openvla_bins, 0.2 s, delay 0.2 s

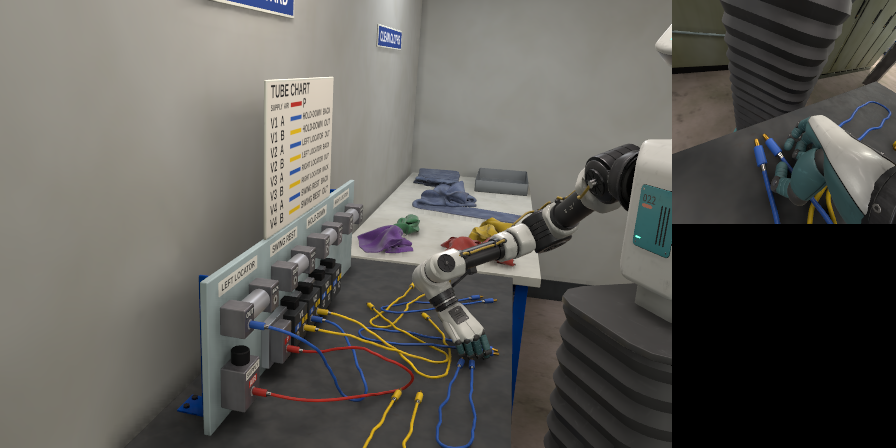R 342 316 1431, 32 87 38, 37 26 -89, 10, tips 18 29 106, 18 65 108, 6 44 74, -10 40 66, -21 40 59. Base. Camera 1510, 3 -96 -26

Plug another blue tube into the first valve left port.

128 128 128 128 128 128 26 128 128 128 128 128 128 128 128 128 128 128 128 128 128 128 128 128 128
